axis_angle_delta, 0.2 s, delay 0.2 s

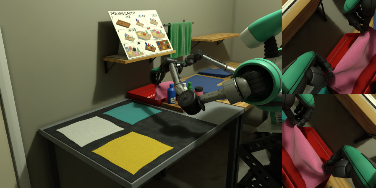R 717 -96 931, 28 0 -96, 89 38 26, 0, tips 15 43 125, 21 49 125, 6 51 127, -12 47 122, -28 49 109. L 718 86 931, 29 -1 -96, -89 38 -27, 0, tips 15 -46 121, 20 -58 126, 4 -56 124, -12 -52 122, -28 -54 110. Base. Camera -298 1295 1365, 66 -69 -30, -73 -69 -3

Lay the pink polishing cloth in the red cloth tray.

right position: 2.3 0.0 -2.8; rotation: 0.00 0.94 -0.35 0.1; thumb: 0.4 3.2 -1.5; index: -0.2 -1.7 -0.8; middle: -0.1 -1.2 -0.6; ring: 0.0 0.1 0.0; little: 0.0 0.1 0.0
left position: 2.4 0.0 -2.8; thumb: 0.3 -1.8 -0.9; index: -0.1 1.6 -0.6; middle: 0.0 0.5 -0.2; little: 0.0 0.0 0.0
base: 0.0 0.0 0.0
